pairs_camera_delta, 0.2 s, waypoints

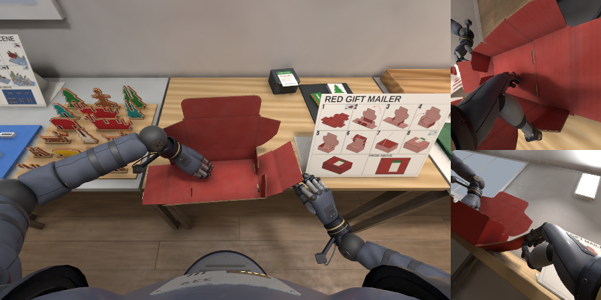R 233 126 638, -51 -42 75, -22 -78 -58, 2, tips 18 49 115, 20 61 122, 4 71 123, -12 80 122, -28 82 109. L -122 47 710, 4 -3 100, -72 -69 1, 96, tips 14 21 118, 16 -117 117, 4 -116 120, -12 -112 119, -28 -109 99. Base. Head 0 56. Camera 1448, 0 -57 -82

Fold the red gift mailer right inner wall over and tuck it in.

R: position x=-12 y=-15 z=-10 rotation rx=-3.0 ry=-3.1 rz=-8.8 grip=+47 thumb thumb_x=-3 thumb_y=-35 thumb_z=+9 index index_x=+1 index_y=+18 index_z=+3 middle middle_x=+0 middle_y=+8 middle_z=+2 ring ring_x=+0 ring_y=+0 ring_z=+0 little little_x=+0 little_y=+0 little_z=+0 | L: position x=-3 y=+4 z=+8 rotation rx=+0.7 ry=-1.6 rz=+0.6 thumb thumb_x=+1 thumb_y=+0 thumb_z=+0 index index_x=+5 index_y=+0 index_z=+0 middle middle_x=+1 middle_y=+0 middle_z=+0 ring ring_x=+0 ring_y=+0 ring_z=+0 little little_x=-1 little_y=+0 little_z=+0 | base forward=+0 left=+0 turn_left=+0.0
